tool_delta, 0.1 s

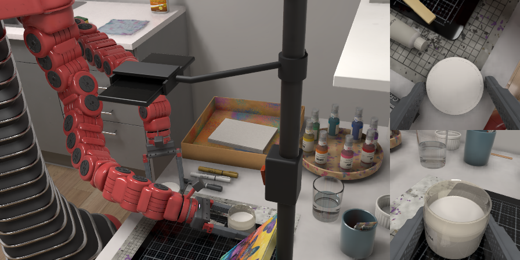R 71 817 885, 93 37 -3, -3 0 -100, 70. L -139 831 1075, 8 92 -38, -98 0 -21, 80. Camera 849, -3 51 86, 100 7 0

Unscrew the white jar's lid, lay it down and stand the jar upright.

R496500502500500500510 L499500500
